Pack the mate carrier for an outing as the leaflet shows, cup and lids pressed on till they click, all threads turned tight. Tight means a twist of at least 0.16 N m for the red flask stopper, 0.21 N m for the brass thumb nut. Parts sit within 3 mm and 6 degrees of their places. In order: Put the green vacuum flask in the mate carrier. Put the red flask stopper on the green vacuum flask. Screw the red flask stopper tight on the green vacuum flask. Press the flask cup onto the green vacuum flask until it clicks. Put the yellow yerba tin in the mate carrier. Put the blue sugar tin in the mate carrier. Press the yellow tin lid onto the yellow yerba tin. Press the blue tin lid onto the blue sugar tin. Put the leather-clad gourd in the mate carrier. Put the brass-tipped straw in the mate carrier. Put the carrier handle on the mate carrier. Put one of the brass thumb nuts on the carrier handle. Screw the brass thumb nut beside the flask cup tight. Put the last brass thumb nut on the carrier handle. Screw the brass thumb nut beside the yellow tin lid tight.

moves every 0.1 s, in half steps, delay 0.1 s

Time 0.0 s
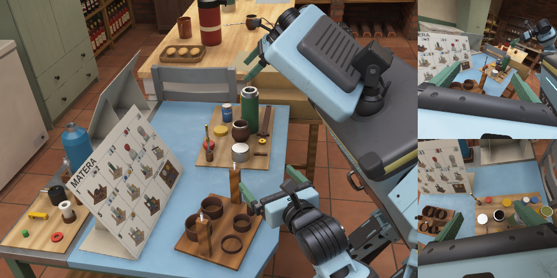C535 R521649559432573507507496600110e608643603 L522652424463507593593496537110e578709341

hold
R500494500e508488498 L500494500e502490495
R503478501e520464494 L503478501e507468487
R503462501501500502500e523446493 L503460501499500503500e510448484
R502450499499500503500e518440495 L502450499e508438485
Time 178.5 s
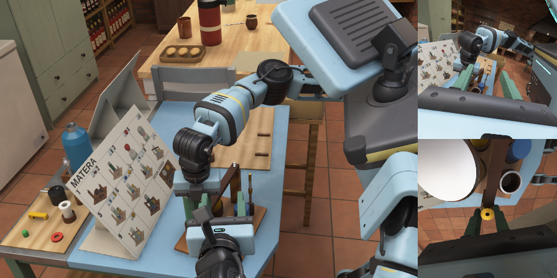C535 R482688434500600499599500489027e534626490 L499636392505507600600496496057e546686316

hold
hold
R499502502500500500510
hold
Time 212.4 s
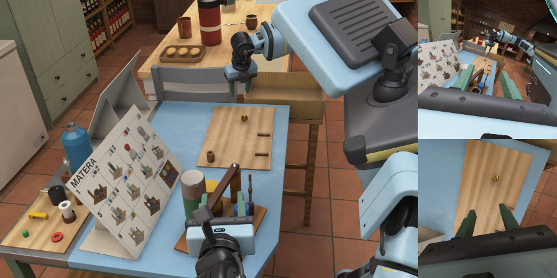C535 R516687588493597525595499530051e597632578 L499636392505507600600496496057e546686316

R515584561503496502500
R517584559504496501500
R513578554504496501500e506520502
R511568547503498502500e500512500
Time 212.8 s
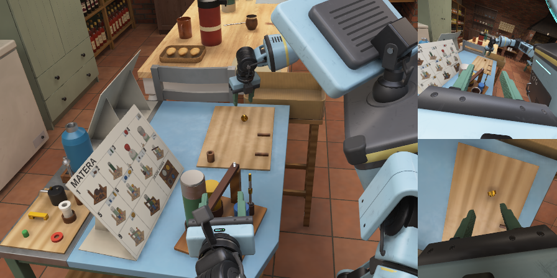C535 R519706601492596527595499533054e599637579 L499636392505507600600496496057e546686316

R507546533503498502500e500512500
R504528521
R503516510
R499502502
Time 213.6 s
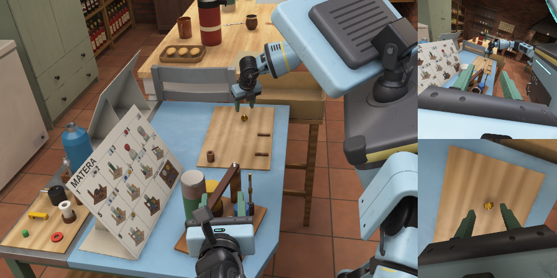C535 R520713607490596528594500533054e598640579 L499636392505507600600496496057e546686316

R500510500488500496500
R500514500481500495500
R502520504475500490500
R502522504470498489500
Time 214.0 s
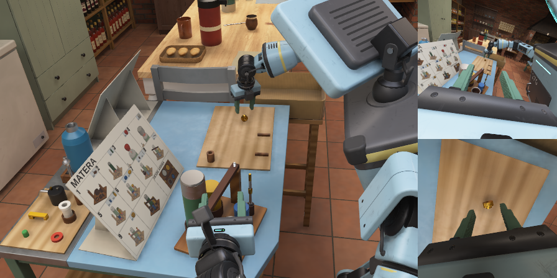C535 R521716607494599516594500533054e596640578 L499636392505507600600496496057e546686316

R500524503470498489500
R499526502472500490500
R500532500473500492500
R500536500479498494500
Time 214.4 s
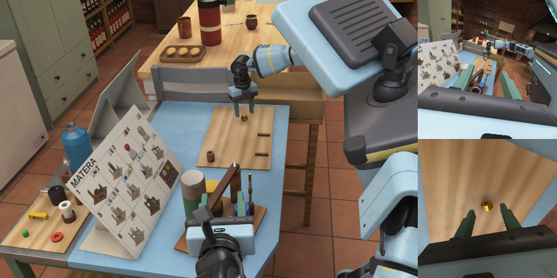C535 R520722607503600491594500535054e582647573 L499636392505507600600496496057e546686316

R500532500488498496500
R500524500
R502512501
R502504501500502500500
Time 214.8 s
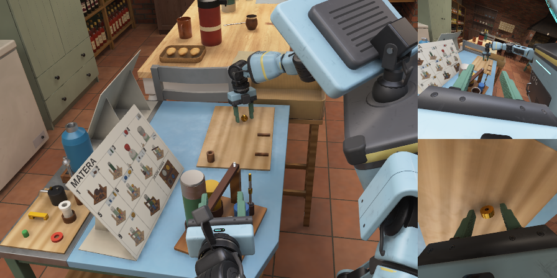C535 R520728607505599486593500536054e576652570 L499636392505507600600496496057e546686316

hold
R500500500500500500500
R500500500500500500462
hold
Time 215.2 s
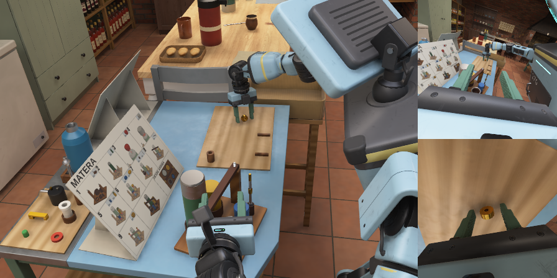C535 R521728607505599486594500535052e576652570 L499636392505507600600496496057e546686316

R500500500
hold
hold
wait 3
R500486500
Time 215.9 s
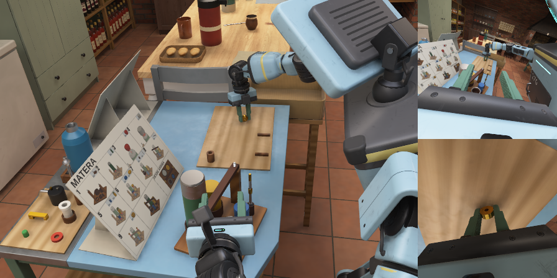C535 R521728607505599486594500535026e576652570 L499636392505507600600496496057e546686316

R498470499502496501500
R497452490508488503500
R493438479513480506500
R492442463517472508500
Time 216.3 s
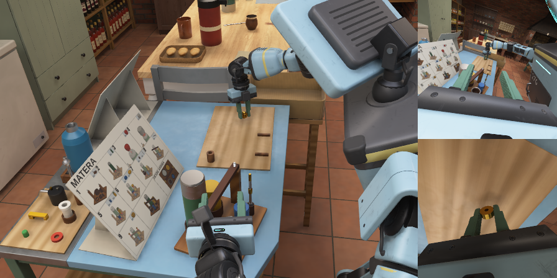C535 R520722607504599489592500539026e580648572 L499636392505507600600496496057e546686316

R487456443518466509500
R481466431520462513500e547468515
R478464421521456519500
R477462413523450523500
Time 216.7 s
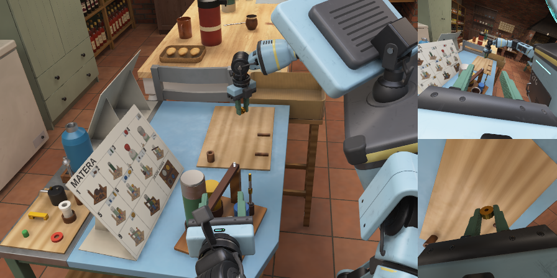C535 R517711595497600504580500560026e592639577 L499636392505507600600496496057e546686316

R472460406523444529500
R469458404521440532500
R467456400517436537500
R466456399513434541500
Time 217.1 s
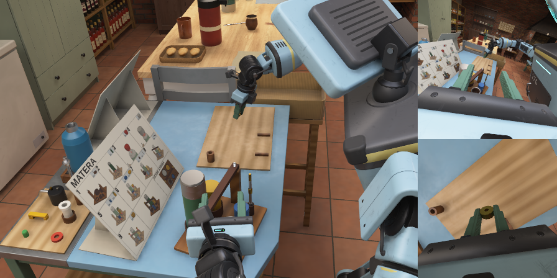C535 R511701572467593515543500590026e604637580 L499636392505507600600496496057e546686316

R467454397509434543500
R466452396503434544500e530502504
R464448394497434546500e522498502
R464448394491436544500
